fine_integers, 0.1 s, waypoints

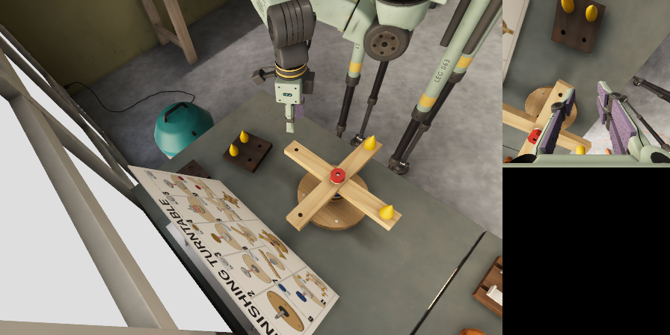R 577 -24 149, -1 0 -100, -85 -52 0, 37. Base. Camera 914 292 661, -27 -47 -84, -73 67 -14
57730,-2423,14889,-27424,15324,123,3747,0,0,0

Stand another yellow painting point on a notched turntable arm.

62200,-11026,12245,-27379,15355,-19,3748,41,-2,1
